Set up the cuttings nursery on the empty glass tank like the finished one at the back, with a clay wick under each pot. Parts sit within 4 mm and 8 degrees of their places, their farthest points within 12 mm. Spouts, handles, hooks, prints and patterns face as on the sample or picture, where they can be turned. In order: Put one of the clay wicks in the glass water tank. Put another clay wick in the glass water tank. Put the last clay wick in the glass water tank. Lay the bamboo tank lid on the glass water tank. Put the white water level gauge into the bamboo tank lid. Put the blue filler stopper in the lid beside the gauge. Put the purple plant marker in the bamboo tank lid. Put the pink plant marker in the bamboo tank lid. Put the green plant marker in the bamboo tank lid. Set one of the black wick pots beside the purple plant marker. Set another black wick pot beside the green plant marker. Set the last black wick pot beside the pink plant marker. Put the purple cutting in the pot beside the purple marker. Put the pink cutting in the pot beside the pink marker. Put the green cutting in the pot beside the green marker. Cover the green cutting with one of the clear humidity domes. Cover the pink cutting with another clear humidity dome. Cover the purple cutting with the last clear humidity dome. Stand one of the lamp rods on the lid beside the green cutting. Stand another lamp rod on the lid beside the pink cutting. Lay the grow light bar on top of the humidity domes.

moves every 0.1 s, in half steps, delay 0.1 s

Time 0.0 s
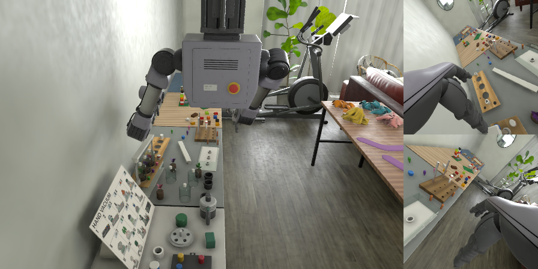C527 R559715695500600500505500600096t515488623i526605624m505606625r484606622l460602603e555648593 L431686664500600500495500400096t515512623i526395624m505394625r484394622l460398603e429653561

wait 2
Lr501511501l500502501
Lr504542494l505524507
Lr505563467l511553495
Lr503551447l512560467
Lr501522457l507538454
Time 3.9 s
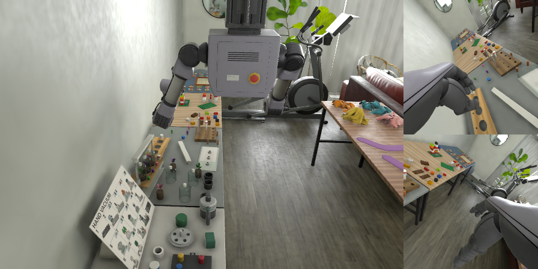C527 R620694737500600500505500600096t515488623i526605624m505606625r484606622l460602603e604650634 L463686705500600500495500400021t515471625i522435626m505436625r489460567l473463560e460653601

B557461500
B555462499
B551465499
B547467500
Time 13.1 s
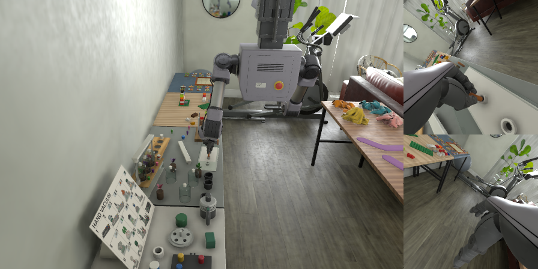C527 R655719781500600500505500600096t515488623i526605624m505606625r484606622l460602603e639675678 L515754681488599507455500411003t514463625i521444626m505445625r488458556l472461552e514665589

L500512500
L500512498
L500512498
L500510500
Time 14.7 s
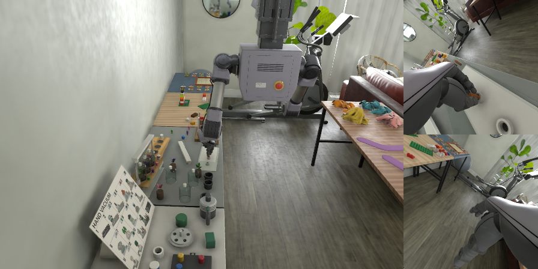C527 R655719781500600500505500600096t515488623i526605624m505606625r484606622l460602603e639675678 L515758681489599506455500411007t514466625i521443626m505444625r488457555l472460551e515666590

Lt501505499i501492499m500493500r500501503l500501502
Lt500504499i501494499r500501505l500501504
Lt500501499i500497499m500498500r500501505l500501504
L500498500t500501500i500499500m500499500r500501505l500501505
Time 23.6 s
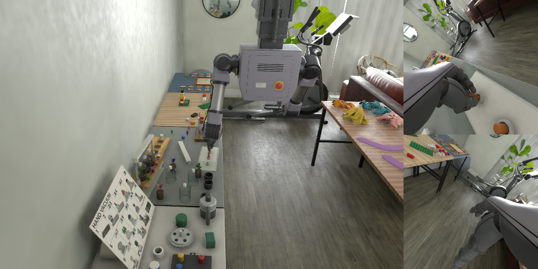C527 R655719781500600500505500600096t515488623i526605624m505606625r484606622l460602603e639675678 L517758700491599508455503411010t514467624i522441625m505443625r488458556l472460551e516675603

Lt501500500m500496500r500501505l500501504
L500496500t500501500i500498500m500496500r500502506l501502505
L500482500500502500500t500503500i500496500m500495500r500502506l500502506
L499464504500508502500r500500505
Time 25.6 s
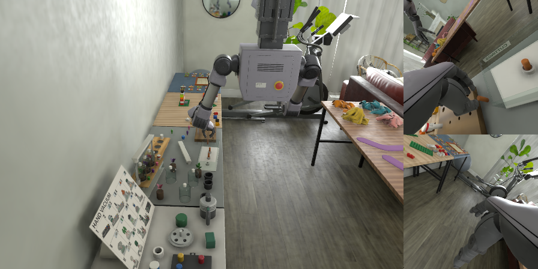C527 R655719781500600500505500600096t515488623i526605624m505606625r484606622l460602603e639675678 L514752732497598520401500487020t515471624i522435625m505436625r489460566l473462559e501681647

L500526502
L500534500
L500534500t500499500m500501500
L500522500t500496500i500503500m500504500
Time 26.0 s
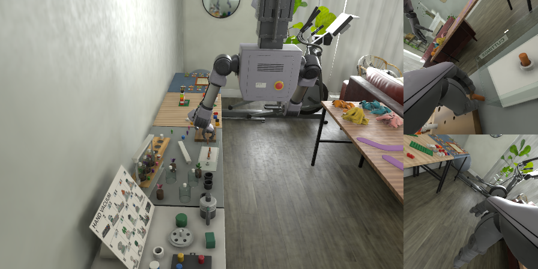C527 R655719781500600500505500600096t515488623i526605624m505606625r484606622l460602603e639675678 L514759733497598520401500487020t515471624i522435625m505436625r489460566l473462559e503681649

L500508500
L500502500t500496500i500503500m500504500
Lt500496500i500504500m500504500
Lm500504500
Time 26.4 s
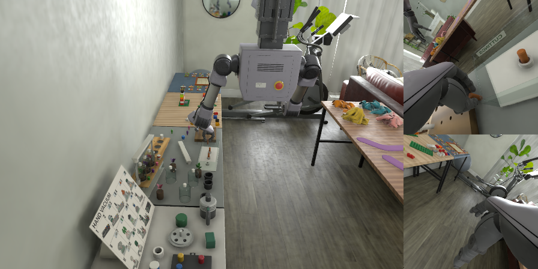C527 R655719781500600500505500600096t515488623i526605624m505606625r484606622l460602603e639675678 L514759733497598520401500487010t515466624i522440625m505442625r489460566l473462559e503681650

Lt500497500i500504500m500504500
Lt500496500i500504500m500504500
L500494500t500501500i500504500m500505500
L500476500t501498500i500501500m500501500
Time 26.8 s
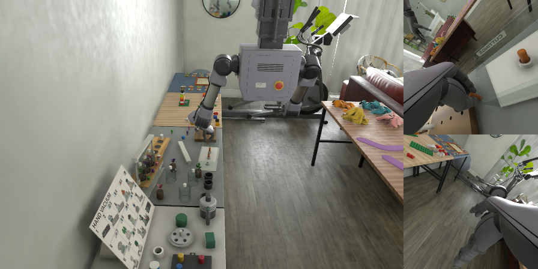C527 R655719781500600500505500600096t515488623i526605624m505606625r484606622l460602603e639675678 L514758733497598520401500487006t515466625i521443625m505445626r489460566l473462559e503681649

L500454498t501492497i500502499m500502498r500500499l500500499
L497424490500504498500t502485495i500503498m500503497r500500497l500500497
L498404473499512492500t501487496i500504498
L493420436498528484500t501489496i499507497m500505497r500500497
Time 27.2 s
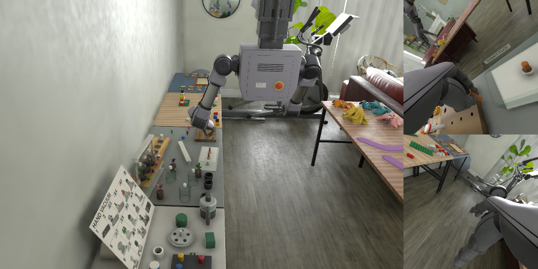C527 R655718781500600500505500600096t515488623i526605624m505606625r484606622l460602603e639675678 L514744730500598521400502491004t515462624i521442625m505445624r489460563l473462557e496679643

L492452402498544475500t501489496r500500497l500500498
L491484381496552473500i499508497m500506498l500500498
L492508377498554475500m500505498r500500497l500500498
L494520378500552484500r500499497l500499498
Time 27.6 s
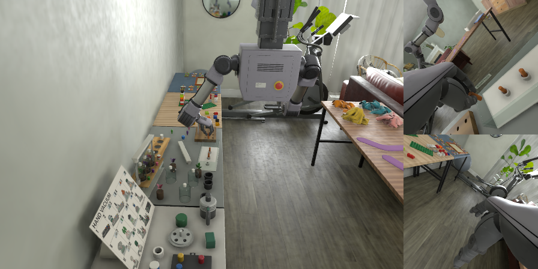C527 R655719781500600500505500600096t515488623i526605624m505606625r484606622l460602603e639675678 L513739703525596514407520530003t515462624i521442625m505445624r489460559l473462554e480670633

L494522374503550494500
L497522372505548507500r500499498l500499498
L498522376510544516500
L502528379513542522500
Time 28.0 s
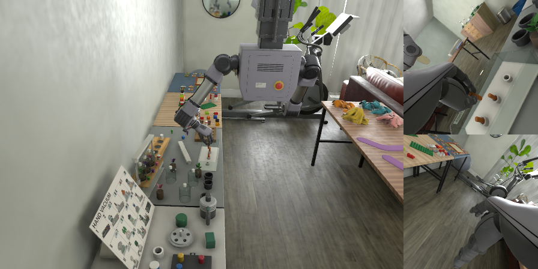C527 R655718781500600500505500600096t515488623i526605624m505606625r484606622l460602603e639675678 L513743679524596511420513558003t515462624i521442625m505445624r488459557l473461552e479665618

L500532393513536522500r500499499l500499499
L500540431508524515500
L499544465505512509500
L501530490
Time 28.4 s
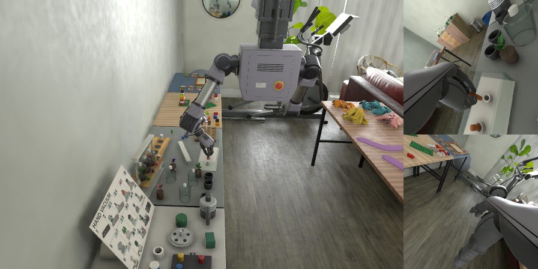C527 R655718781500600500505500600096t515488623i526605624m505606625r484606622l460602603e639675678 L512752663515598515432499573003t515462624i521442625m505445624r488458556l472460552e489666606

L500512498
hold
hold
hold
L500502502498500502500
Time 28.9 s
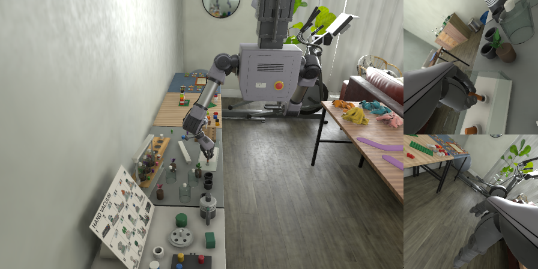C527 R655719781500600500505500600096t515488623i526605624m505606625r484606622l460602603e639675678 L512753663515598515432499573003t515462624i521442625m505445624r488458556l472460552e490667606

L498506502493500507500
L498508502491500509500
L500510502
L500510500498500502500
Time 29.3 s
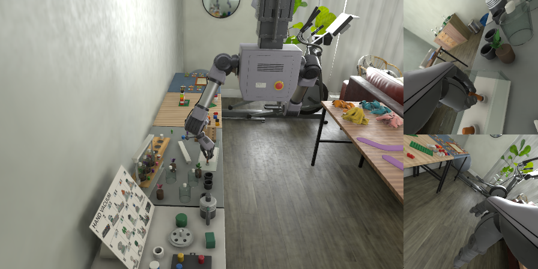C527 R655718781500600500505500600096t515488623i526605624m505606625r484606622l460602603e639675678 L512754663511599510432500573003t515462624i521442625m505445624r488458556l472460552e494670608

L500510500
L500510500
L500512500
L500512500
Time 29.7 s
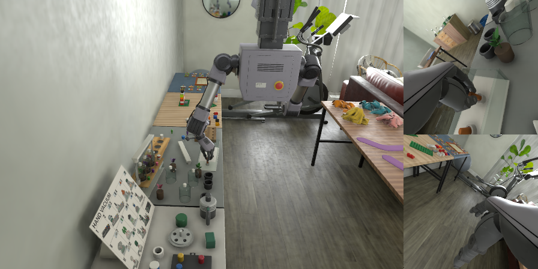C527 R655719781500600500505500600096t515488623i526605624m505606625r484606622l460602603e639675678 L512757663511599510432500573003t515462624i521442625m505445624r488458556l472460552e496671609

L500510500
L500508500500500502500
hold
hold
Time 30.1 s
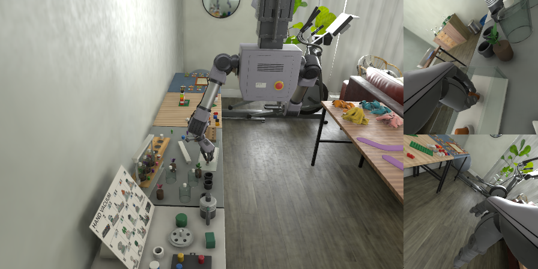C527 R655718781500600500505500600096t515488623i526605624m505606625r484606622l460602603e639675678 L512758663510599510432500573003t515462624i521442625m505446624r488458556l472460552e497672609

L500500500
hold
hold
Lt500489497m500504499r500499499l500499499
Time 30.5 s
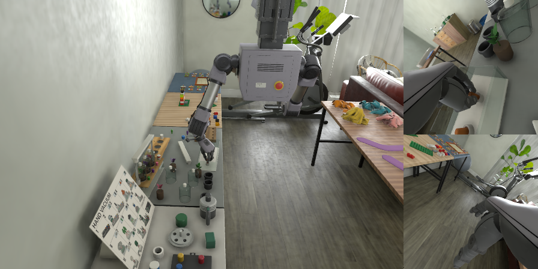C527 R655719781500600500505500600096t515488623i526605624m505606625r484606622l460602603e639675678 L512758663510599510432500573003t515462624i521442625m505446624r488458556l472460552e497672609

Lt500490497i500507498m500503499
Lt500496499i500503499m500501499r500500501l500500499
Lt501500500i500499500m500500499r500501501l500501501
Lt501501500
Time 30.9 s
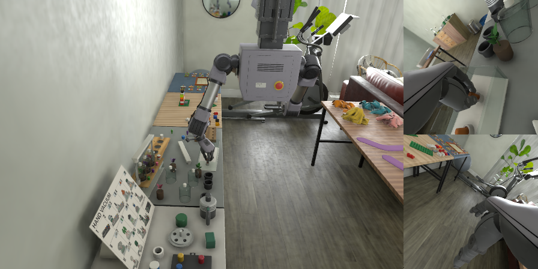C527 R655719781500600500505500600096t515488623i526605624m505606625r484606622l460602603e639675678 L512758663510599510432500573004t514463624i521442625m505445624r488457556l472460551e497672609

Li500499500m500499500
Lt500501499i500499500
Lt500502499i500498500m500498500
Lm500498500
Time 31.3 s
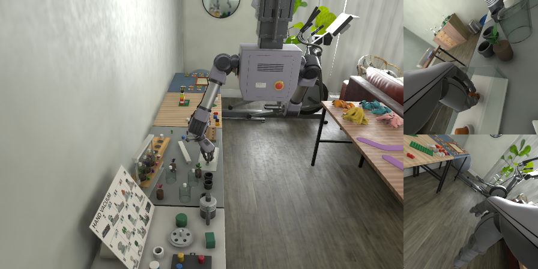C527 R655719781500600500505500600096t515488623i526605624m505606625r484606622l460602603e639675678 L512758663510599510432500573007t515464624i522440625m505444624r488458556l472460552e497672609

Lt500501500
L498484502500498500500t500504501i500496500m500494501r500501502l500501502
L495462503500494500500t500504501m500494501r500501505l500501504
L482444510499478504500t500504501m500494501r500501505l500502505
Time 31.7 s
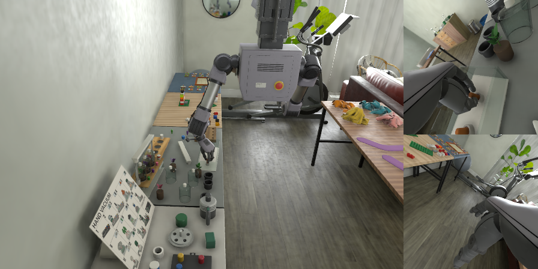C527 R655718781500600500505500600096t515488623i526605624m505606625r484606622l460602603e639675678 L511754663509599510430499572016t515468624i522436625m505438625r488459559l473461554e494670608

L471434520497458508500m500498500r500501506l500501505
L462444527495442509500t500505500i500497500m500496500r500501505
L457466532494432511500t500507500i501493500m500493500l500500502
L455486534496428512500t500510500i501491500m500490500
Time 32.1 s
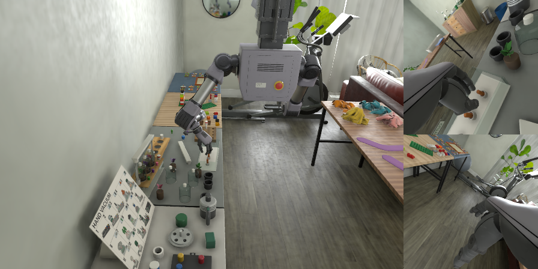C527 R655719781500600500505500600096t515488623i526605624m505606625r484606622l460602603e639675678 L503743669498600508408495540026t515473624i522433625m505433625r489460565l473462559e473655608

L452496535496426514500t500510500i501490500m500490500l500500501
L452502535496426514500
L452506537496426514500
L450508537498428512500
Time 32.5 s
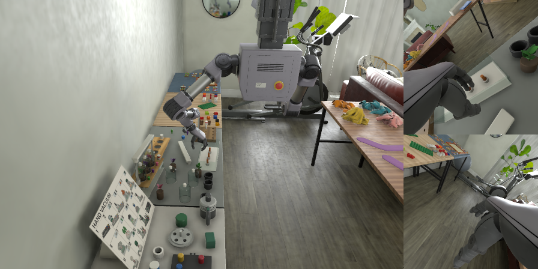C527 R655719781500600500505500600096t515488623i526605624m505606625r484606622l460602603e639675678 L493743676486599499402486487045t515483624i523423625m505423625r489460566l473462559e464647610

L448508539498426512500
L448506537498426512500
L450506535500428512500
L448508537500428512500
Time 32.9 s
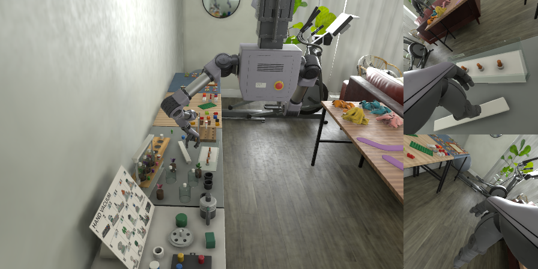C527 R655718781500600500505500600096t515488623i526605624m505606625r484606622l460602603e639675678 L482744684481597488424478439045t515483624i523423625m505423625r489460566l473462559e464646610

L448508537503426510500
L448508537503426508500
L446506537505426509500
L446506537505428507500
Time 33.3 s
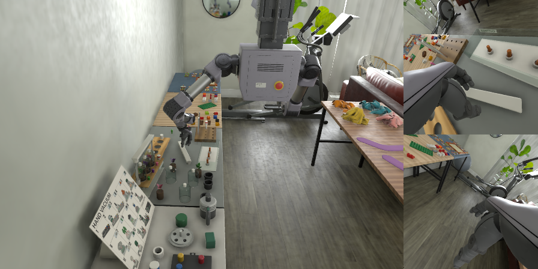C527 R655719781500600500505500600096t515488623i526605624m505606625r484606622l460602603e639675678 L471746691484597479469475408045t515483624i523423625m505423625r489460566l473462559e468651610

L446508535507428507500
L446508535509426507500
L447508533509426505500
L444506534512426504500
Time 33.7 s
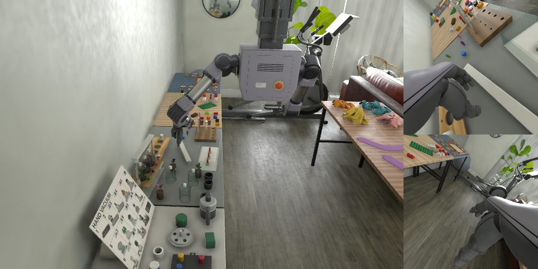C527 R655719781500600500505500600096t515488623i526605624m505606625r484606622l460602603e639675678 L462747698492597478516479403045t515483624i523423625m505423625r489460566l473462559e472658613

L446506535511428506500
L449506533511428506500
L447508533513426506500
L445508532513426506500
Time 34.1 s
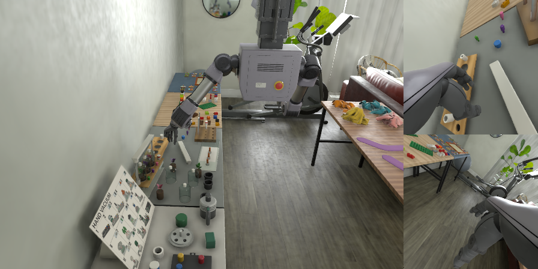C527 R655719781500600500505500600096t515488623i526605624m505606625r484606622l460602603e639675678 L450748706501599484564488424045t515483624i523423625m505423625r489460566l473462559e477665621

L449508531513430506500
L449512533513428506500
L451522531513430506500
L464532523509448505500
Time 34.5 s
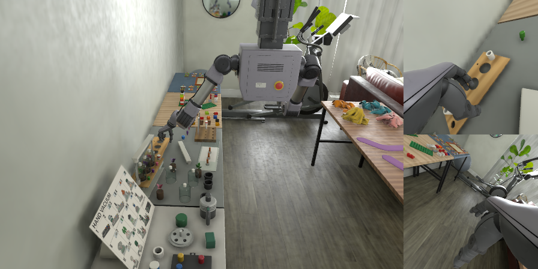C527 R655719781500600500505500600096t515488623i526605624m505606625r484606622l460602603e639675678 L438751714503600497596497473045t515483624i523423625m505423625r489460566l473462559e483672635

L480542511504470503500
L492534503502486502500
L498516502
hold
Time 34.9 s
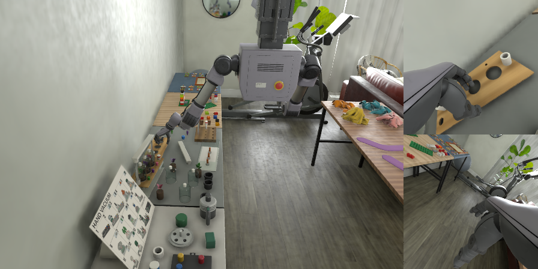C527 R655719781500600500505500600096t515488623i526605624m505606625r484606622l460602603e639675678 L435757716502600500599498487045t515483624i523423625m505423625r489460566l473462559e488675643

hold
hold
L500514498
L500528498
